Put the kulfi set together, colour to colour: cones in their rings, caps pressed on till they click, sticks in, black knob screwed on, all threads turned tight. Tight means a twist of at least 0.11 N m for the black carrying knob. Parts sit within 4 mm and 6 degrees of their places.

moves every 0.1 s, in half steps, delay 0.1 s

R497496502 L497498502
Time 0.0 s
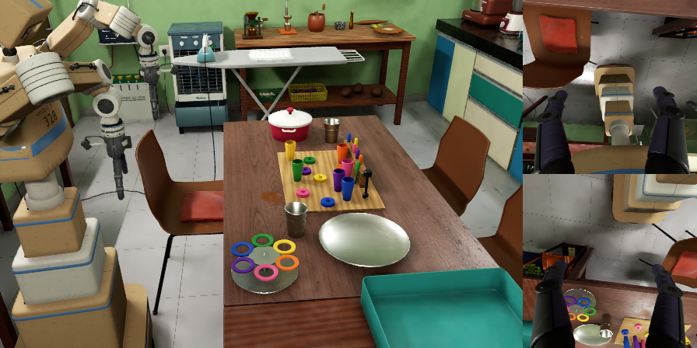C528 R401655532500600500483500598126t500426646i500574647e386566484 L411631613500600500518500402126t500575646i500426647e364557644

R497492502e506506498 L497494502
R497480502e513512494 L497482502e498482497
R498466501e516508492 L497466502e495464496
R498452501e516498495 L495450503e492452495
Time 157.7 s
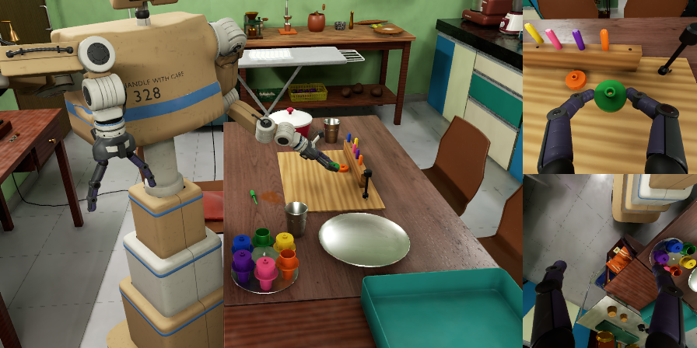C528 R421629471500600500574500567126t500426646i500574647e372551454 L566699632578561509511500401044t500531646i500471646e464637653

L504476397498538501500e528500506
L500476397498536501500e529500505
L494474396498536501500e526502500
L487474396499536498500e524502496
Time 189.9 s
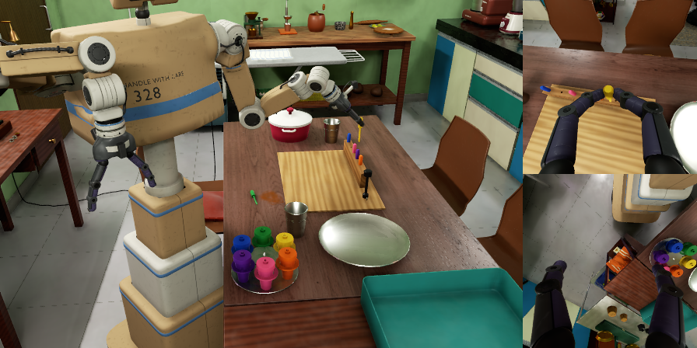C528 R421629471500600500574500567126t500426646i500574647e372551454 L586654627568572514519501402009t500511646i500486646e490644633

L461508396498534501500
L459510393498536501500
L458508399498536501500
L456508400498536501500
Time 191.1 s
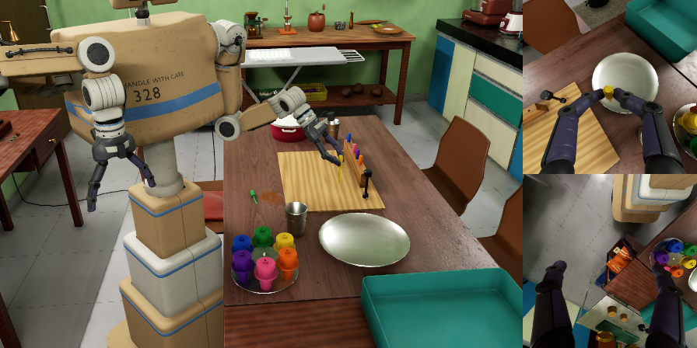C528 R421629471500600500574500567126t500426646i500574647e372551454 L557660564559572464447501415009t500511646i500486646e473648614

L435510411498538501500e502500489
L433510412498538501500e505500485
L432510413498538501500e507500486
L430510414498538501500e505500482
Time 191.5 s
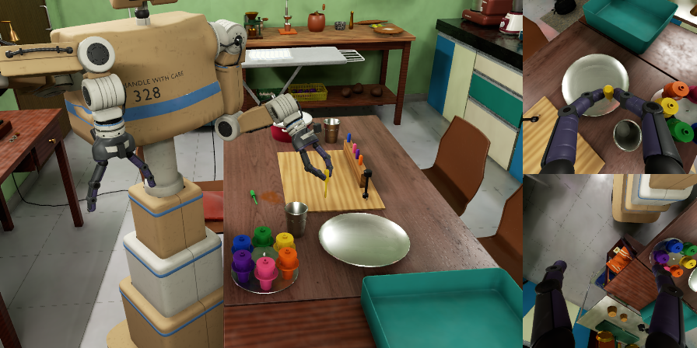C528 R421629471500600500574500567126t500426646i500574647e372551454 L544662545547572449427500432009t500511646i500486646e474648614

L429510417498538501500e504500476
L428510418498538501500
L429510424500538500500
L439510439500538500500
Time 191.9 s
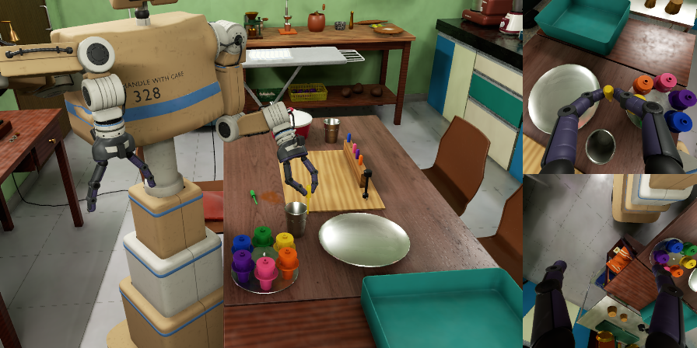C528 R421629471500600500574500567126t500426646i500574647e372551454 L529664527532572439412500453009t500511646i500486646e475648610

L447510448498536501500e491490442
L453512454499528503500e510496475
L462516463501518502500e524502511
L472524475e528504532
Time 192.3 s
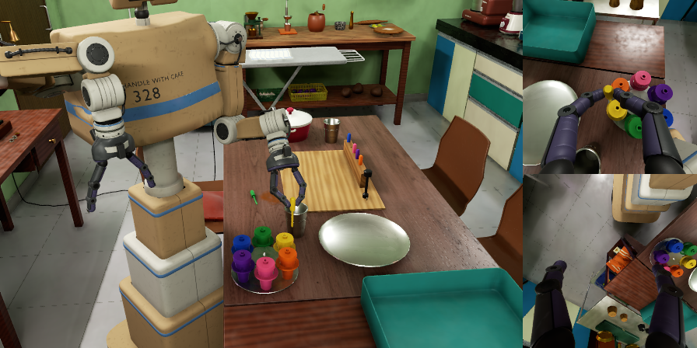C528 R420629471500600500574500567126t500426646i500574647e372551454 L518667516518572433403500474009t500511646i500486646e474646603

L482524488e525506534
L493514497e514504522
hold
hold
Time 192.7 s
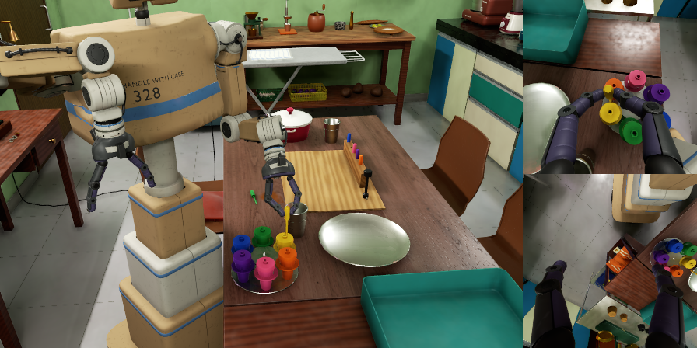C528 R421629471500600500574500567126t500426646i500574647e372551454 L515671513516572433403500476009t500511646i500486646e478647608

hold
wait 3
L501498504
hold
hold
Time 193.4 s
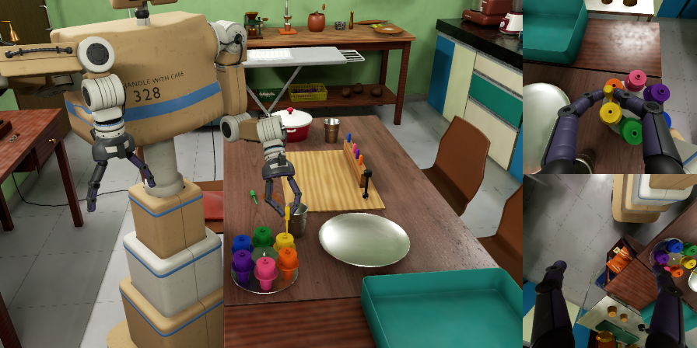C528 R421629471500600500574500567126t500426646i500574647e372551454 L515671513516572433403500476009t500511646i500486646e478647608

hold
L498498518
L497500533
L496508534
L496514524
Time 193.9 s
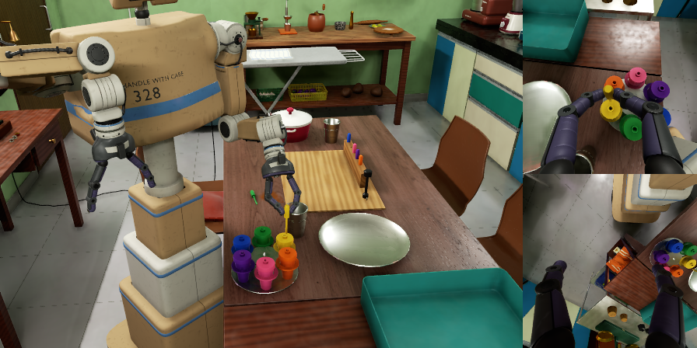C528 R421629471500600500574500567126t500426646i500574647e372551454 L515671516516572433403500476009t500511646i500486646e476647610

L499518513
L501520504
L499530503
L499540503
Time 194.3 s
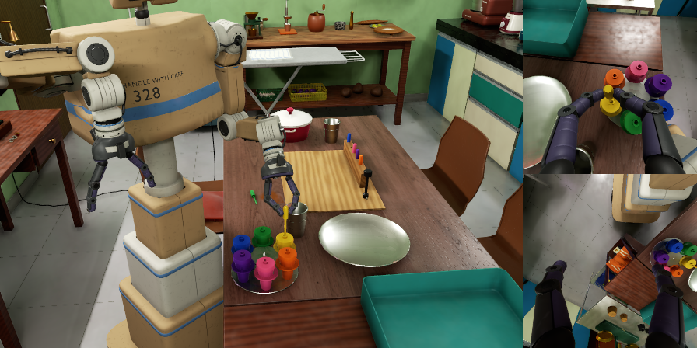C528 R421629471500600500574500567126t500426646i500574647e372551454 L515675519516572433403500476009t500511646i500486646e476648614

L499550503
L499554503
L501544504
L501530504
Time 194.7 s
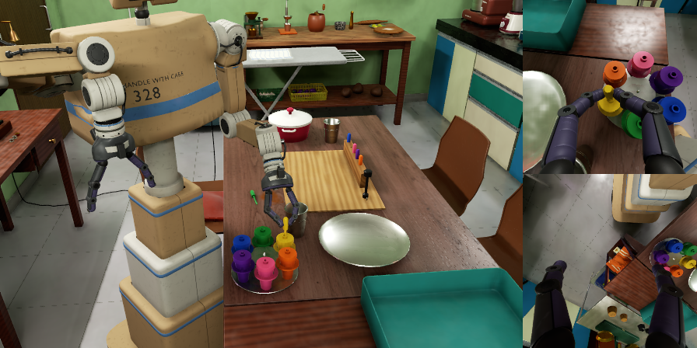C528 R421629471500600500574500567126t500426646i500574647e372551454 L514685519516572433403500476009t500511646i500486646e477648618

L499512503
hold
hold
hold
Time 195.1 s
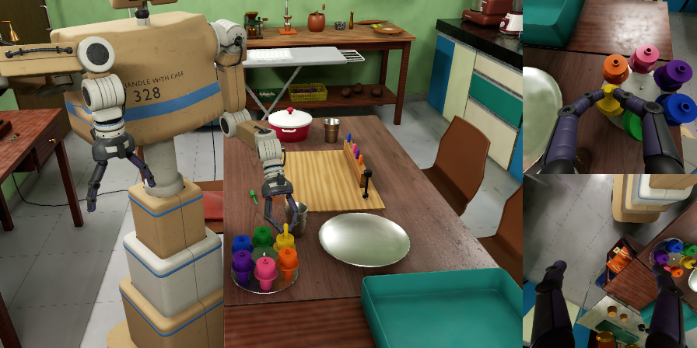C528 R421629471500600500574500567126t500426646i500574647e372551454 L515689519516572433403500476009t500511646i500486646e477648619

hold
hold
L500498500
hold
L498498501
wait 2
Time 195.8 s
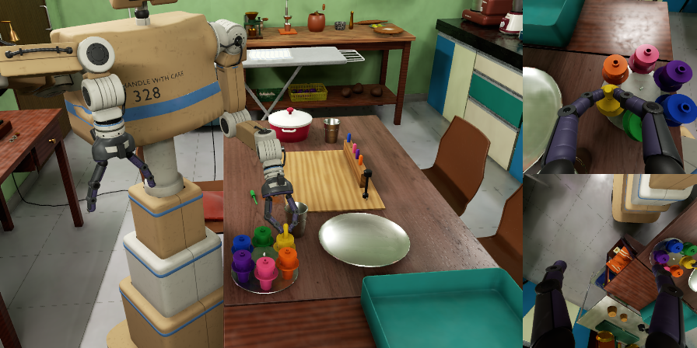C528 R421629471500600500574500567126t500426646i500574647e372551454 L514689519516572433403500476009t500511646i500486646e477648619

Lt500493497i500513495
Lt500498499i500505498
Lt500501500i500499500
Lt500503500i500497500
Lt500504500i500495500
hold
Lt500504500i500499500
